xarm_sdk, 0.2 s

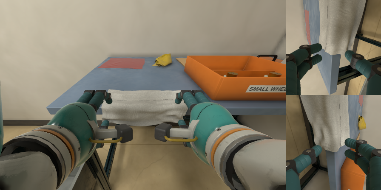R 401 -102 18, 90 -1 -43, 43 0 90, 42, tips 0 -30 146, 12 29 147, -12 29 147. L 398 96 19, 90 -1 -44, -44 -1 -90, 42, tips 0 30 146, 12 -29 146, -12 -29 147. Base. Head 0 32. Camera 198 0 198, 85 0 -53, 0 -100 0
right.set_servo_cartesian([400.8, -102.0, 18.4, 115.8, 0.2, 89.2])
right.set_gripper_position(281)
right.move_thumb(0.0, -30.2, 145.7)
right.move_index(11.5, 28.5, 146.5)
right.move_middle(-11.5, 28.8, 146.8)
left.set_servo_cartesian([398.4, 96.3, 19.5, -116.0, -0.6, -90.1])
left.set_gripper_position(283)
left.move_thumb(0.0, 30.2, 145.6)
left.move_index(11.5, -28.9, 146.5)
left.move_middle(-11.5, -29.0, 146.8)
base.move(0.0, 0.0, 0.0)
head.move(-0.1, 32.1)

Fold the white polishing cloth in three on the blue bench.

right.set_servo_cartesian([406.1, -102.4, 35.1, 120.2, 0.3, 89.0])
right.set_gripper_position(287)
right.move_thumb(0.0, -30.3, 145.7)
right.move_index(11.5, 29.1, 146.5)
right.move_middle(-11.5, 29.5, 146.4)
left.set_servo_cartesian([403.8, 95.1, 35.7, -120.4, -0.6, -90.1])
left.set_gripper_position(285)
left.move_thumb(0.0, 30.5, 145.4)
left.move_index(11.5, -29.4, 146.3)
left.move_middle(-11.5, -29.4, 146.6)
base.move(0.1, -0.1, 0.0)
head.move(0.1, 32.1)
